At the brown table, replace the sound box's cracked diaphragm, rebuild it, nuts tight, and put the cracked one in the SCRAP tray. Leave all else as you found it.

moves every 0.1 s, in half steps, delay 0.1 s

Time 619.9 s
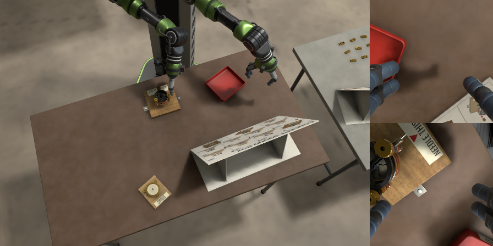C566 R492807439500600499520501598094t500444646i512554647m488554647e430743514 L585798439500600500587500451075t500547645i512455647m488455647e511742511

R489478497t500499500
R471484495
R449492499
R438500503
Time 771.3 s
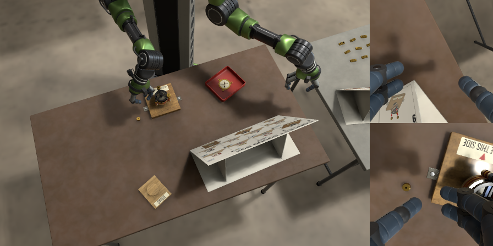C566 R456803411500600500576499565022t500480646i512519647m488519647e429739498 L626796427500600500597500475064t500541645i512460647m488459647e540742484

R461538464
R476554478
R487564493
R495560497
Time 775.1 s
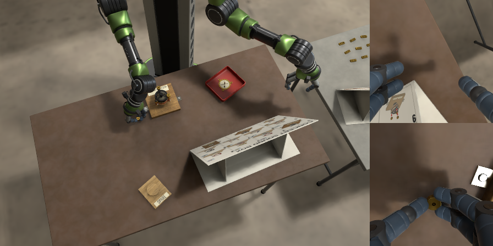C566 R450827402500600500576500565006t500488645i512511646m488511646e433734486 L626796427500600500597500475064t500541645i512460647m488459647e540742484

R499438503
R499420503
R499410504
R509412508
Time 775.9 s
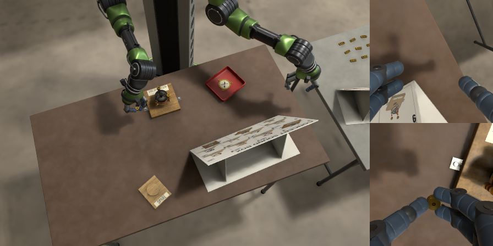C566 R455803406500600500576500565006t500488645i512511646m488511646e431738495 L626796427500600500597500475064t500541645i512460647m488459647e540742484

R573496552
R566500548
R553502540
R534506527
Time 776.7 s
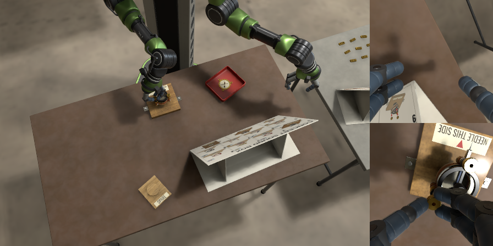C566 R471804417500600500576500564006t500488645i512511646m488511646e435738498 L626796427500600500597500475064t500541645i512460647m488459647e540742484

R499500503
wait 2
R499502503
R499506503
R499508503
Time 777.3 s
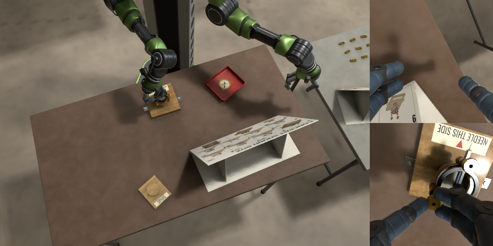C566 R471804417500600500576500565006t500488645i512511646m488511646e435738498 L626796427500600500597500475064t500541645i512460647m488459647e540742484

R501508502
R501508502
R499508503
R499506503
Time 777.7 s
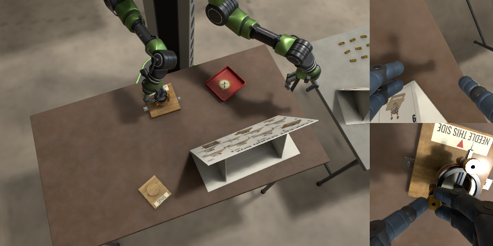C566 R471806417500600500576500565006t500488645i512511646m488511646e435738498 L626796427500600500597500475064t500541645i512460647m488459647e540742484

hold
R499500503
hold
hold
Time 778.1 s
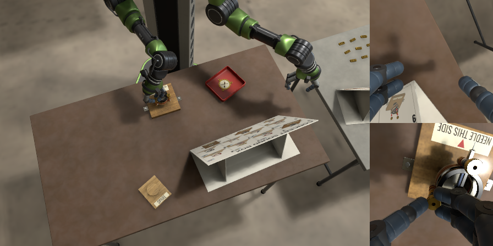C566 R471807417500600500576500565006t500488645i512511646m488511646e435738498 L626796427500600500597500475064t500541645i512460647m488459647e540742484

Rt500503499i500497499m500497499
Rt500501500i500499500m500499500
Rt500499500i500502500m500502500
Rt500497500i500503500m500503500
Rt500496500i500504500m500504500
Rt500494500i500506500m500506500
Rt500496500
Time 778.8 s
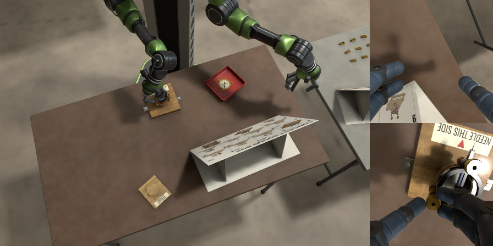C566 R471807417500600500576500565014t500484646i512515647m488514647e435738498 L626796427500600500597500475064t500541645i512460647m488459647e540742484

Ri500503500
Rt500499500
hold
R499496503
R499492503
R499486503
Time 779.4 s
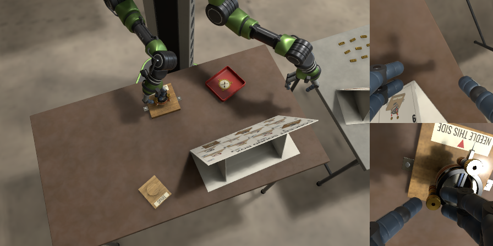C566 R471807417500600500576500565021t500480646i512518647m488518647e435738498 L626796427500600500597500475064t500541645i512460647m488459647e540742484

R499482503
R499482503
hold
R499494503
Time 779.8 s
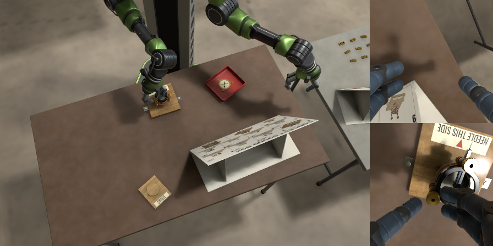C566 R471805417500600500576500564021t500480646i512518647m488518647e435738498 L626796427500600500597500475064t500541645i512460647m488459647e540742484

hold
hold
R504498505500506500500t500492500i500508500m500508500
R509498510500514500500t500483500i500517500m500517500
R519498513500522500500t500477500i500524500m500524500
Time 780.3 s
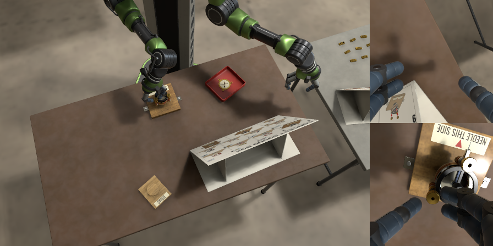C566 R472804417500600500577500564024t500479646i512520647m488520647e435738498 L626796427500600500597500475064t500541645i512460647m488459647e540742484

R524498516500528500500t500474500i500527500m500527500
R526498517500530500500t500479500i500522500m500522500
R527500519500530500500
R524498516500528500500
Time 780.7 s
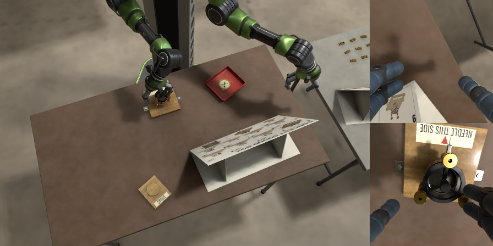C566 R476804419500600500586500551081t500450646i512548647m488548647e438737496 L626796427500600500597500475064t500541645i512460647m488459647e540742484

R517498514500522500500
hold
R504498505500506500500
hold
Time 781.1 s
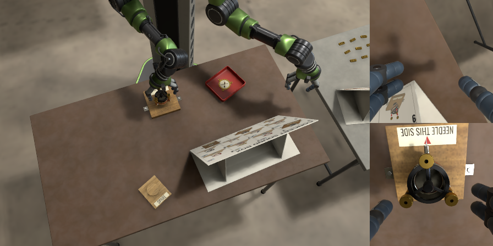C566 R479804421500600500592500539092t500445646i512554647m488554647e441735494 L626796427500600500597500475064t500541645i512460647m488459647e540742484

hold
hold
R499508503
R501518502
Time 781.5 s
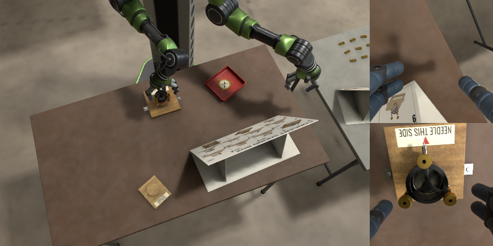C566 R480804421500600500593500538092t500445646i512554647m488554647e442735494 L626796427500600500597500475064t500541645i512460647m488459647e540742484

R501520502
R501514502
R503508510
R510502520
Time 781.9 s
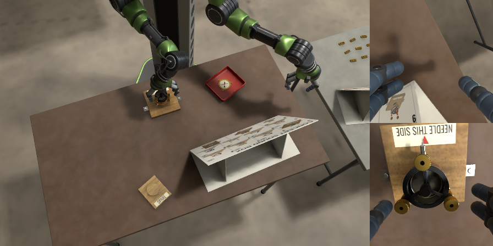C566 R480807421500600500593500538092t500445646i512554647m488554647e442735494 L626796427500600500597500475064t500541645i512460647m488459647e540742484

R518500532
R528498535
R539498517t500502500
R546498494t500504500
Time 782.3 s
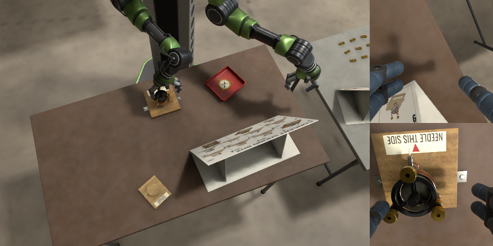C566 R484808426500600500593500537096t500441645i512554647m488554647e443735495 L625796427500600500597500475064t500541645i512460647m488459647e540742484

R536498489
R517496495t500504500
R482498516
R456500535t500499500
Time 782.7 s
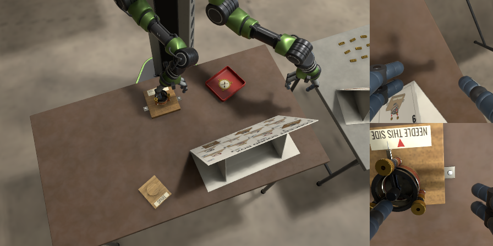C566 R489807425500600500593500537092t500446645i512554647m488554647e447733493 L626797427500600500597500475064t500541645i512460647m488459647e540742484

R449498518t500499500
R458498488
R478498457
R495498445
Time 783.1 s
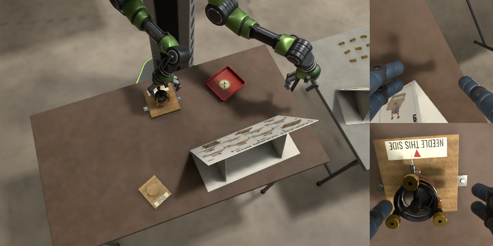C566 R481807426500600500593500538092t500445645i512554647m488554647e441737497 L625796427500600500597500475064t500541645i512460647m488459647e540742484

R503498470
R505498509
R512500538
R523498545
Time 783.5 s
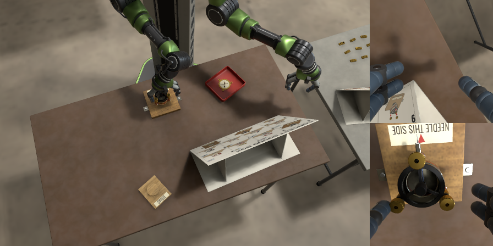C566 R482808423500600500593500538096t500442645i512554647m488554647e442735494 L626797426500600500597500475064t500541645i512460647m488459647e540742484

R537498524
R547498498t500506501
R538498488t500506501
R517496495t500505501
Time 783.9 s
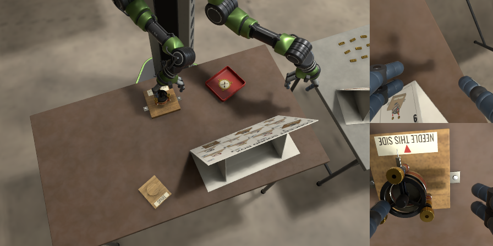C566 R487808426499600501593500536094t500443645i512554647m488554647e445734494 L625796427500600500597500475064t500541645i512460647m488459647e540742484

R484498516
R455500535t500499500 L496498501
R447498519
R457498489t500498500
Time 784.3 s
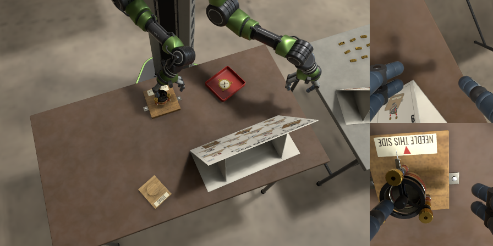C566 R483808428500600500593500538092t500446646i512554647m488554647e441737498 L626797426500600500597500475064t500541645i512460647m488459647e540742484

R478498457
R497500444
R505500471
R507498508
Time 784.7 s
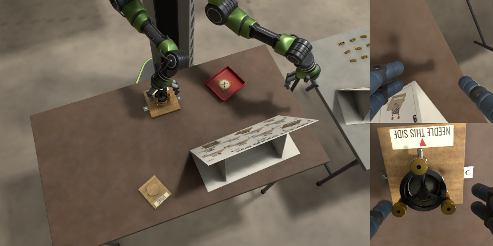C566 R481808421500600500593500538093t500444646i512554647m488554647e442735494 L625796427500600500597500475064t500541645i512460647m488459647e540742484

R512498538
R520498544
R537498524t500504500
R546498498t500506501
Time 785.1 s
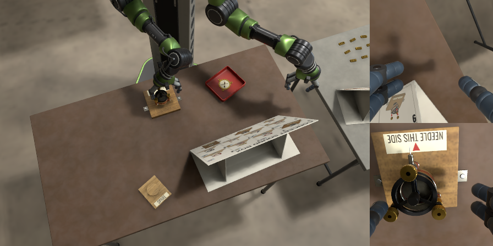C566 R483808426500600500593500537097t500440645i512554647m488554647e443735495 L625796427500600500597500475064t500541645i512460647m488459647e540742484

R538498488t500507501
R519496494
R485498513t500503500
R456500535t500499500
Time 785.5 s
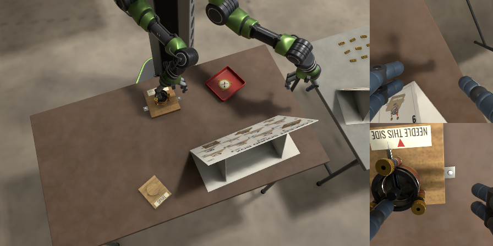C566 R489807425500600500593500537091t500447646i512554647m488554647e447733492 L626797427500600500597500475064t500541645i512460647m488459647e540742484

R448498521
R457496491t500498500
R478498457
R495500445
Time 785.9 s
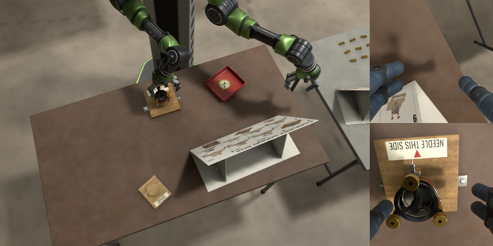C566 R481807426500600500593500538092t500445646i512554647m488554647e441737498 L625796427500600500597500475064t500541645i512460647m488459647e540742484

R503500470
R507498508
R512498538
R523498545
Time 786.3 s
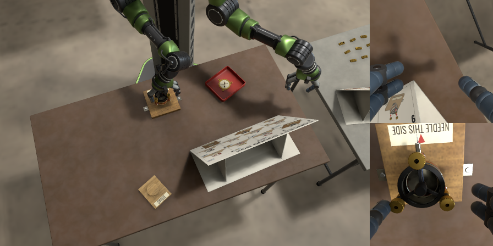C566 R482808423500600500593500538096t500441645i512554647m488554647e442735494 L626797426500600500597500475064t500541645i512460647m488459647e540742484

R537498524
R547498498t500506501
R538498488
R517496495t500505500
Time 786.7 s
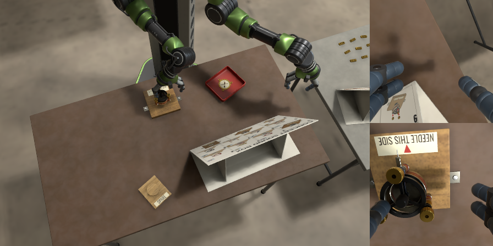C566 R487808426499600501593500536095t500443646i512554647m488554647e445734494 L625796427500600500597500475064t500541645i512460647m488459647e540742484

R483498514
R455500535t500500499
R447498519t500498500
R457498491
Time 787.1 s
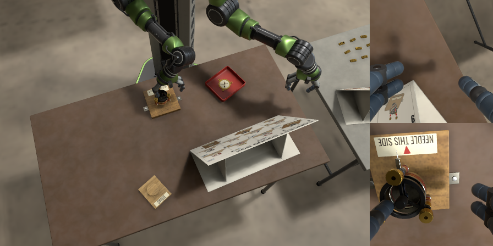C566 R485808428500600500593500538091t500446645i512554647m488554647e444735496 L626797426500600500597500475064t500541645i512460647m488459647e540742484

R478498457
R497500444
R505498469
R507498508
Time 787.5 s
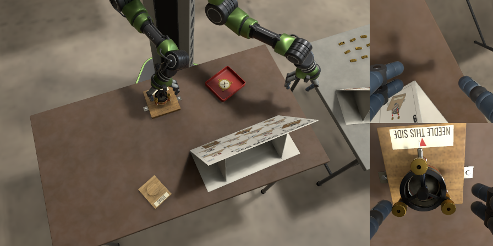C566 R481808421500600500593500538093t500444646i512554647m488554647e442735494 L625796427500600500597500475064t500541645i512460647m488459647e540742484

R512498538
R521498546
R537498524
R547498498t500506501
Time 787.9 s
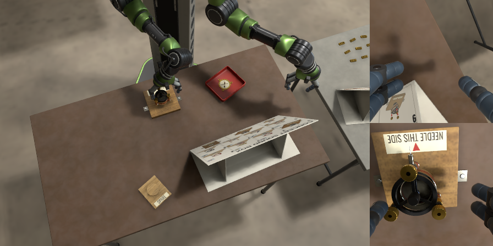C566 R483808426500600500593500537097t500440645i512554647m488554647e443735495 L625796427500600500597500475064t500541645i512460647m488459647e540742484

R538498488t500506501
R519496494t500506501
R485498513
R456502533t500500499
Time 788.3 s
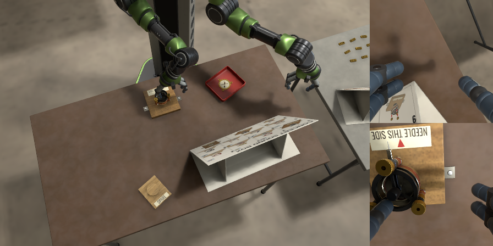C566 R489807425500600500593500537091t500446646i512554647m488554647e447733492 L626797427500600500597500475064t500541645i512460647m488459647e540742484

R447500519t500498500
R455496491t500498500
R473496467
R489498457
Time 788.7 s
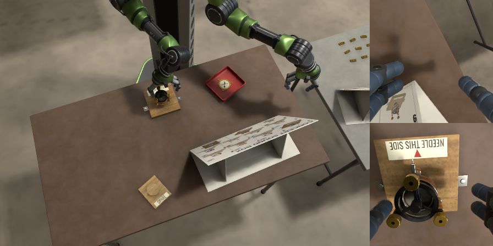C566 R481807426500600500593500538093t500445646i512554647m488554647e441737497 L625796427500600500597500475064t500541645i512460647m488459647e540742484

R496500468
hold
hold
hold
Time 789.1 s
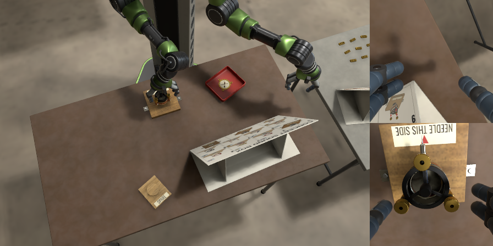C566 R480808421500600500593500538093t500445646i512554647m488554647e442735493 L626797426500600500597500475064t500541645i512460647m488459647e540742484

hold
R499498503
hold
R504500505
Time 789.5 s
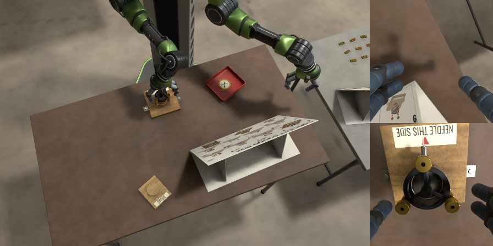C566 R480807421500600500593500538093t500445646i512554647m488554647e442735494 L625796427500600500597500475064t500541645i512460647m488459647e540742484

R509500514
R514498525
R522498535
R532498530
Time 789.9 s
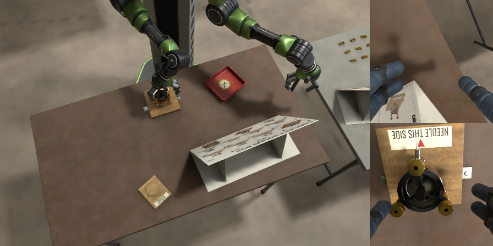C566 R482807423500600500593500538095t500442645i512554647m488554647e442735494 L626797427500600500597500475064t500541645i512460647m488459647e540742484

R546498506
R543498491t500504500
R528496489t500505500
R501496502
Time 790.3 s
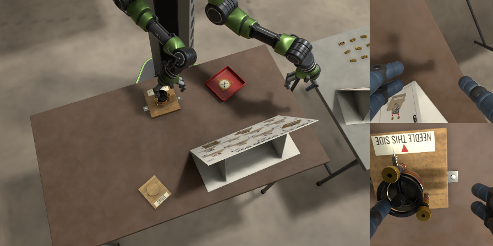C566 R488808426500600500593500536093t500444645i512554647m488554647e446733494 L625796427500600500597500475064t500541645i512460647m488459647e540742484

R467500529t500501500
R449500531t500499500
R451498505
R468498470
